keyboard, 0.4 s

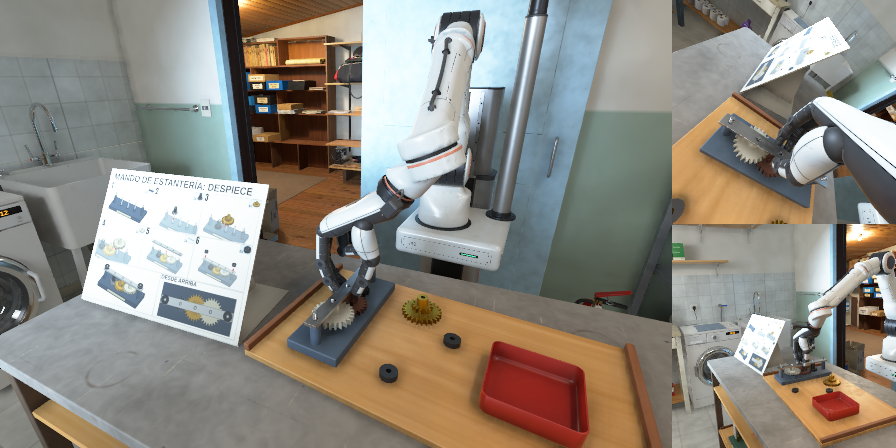R 16 359 563, 1 100 0, -86 1 50, 18, tips 22 45 176, 34 85 177, 9 85 177, -14 58 86, -30 57 77. Base. Camera 1306, -1 38 92, 100 2 0

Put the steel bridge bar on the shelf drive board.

> r19 x15 middle 0 -1 1 ring 0 1 -3 little -1 1 -3
